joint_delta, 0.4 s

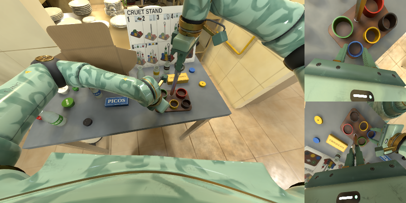R joints 98 25 -75 100 -136 133 146, 464 -87 207, 0 0 -100, -87 50 0, 7. L joints 84 19 -97 121 76 -89 89, 389 -30 37, 31 -29 -91, -70 -72 -1, 44. Torso joints 311. Base. Camera 145 3 471, 51 2 -86, 4 -100 0

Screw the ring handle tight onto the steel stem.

R480494527501457540692540 L501500500501501498502490 B500500500
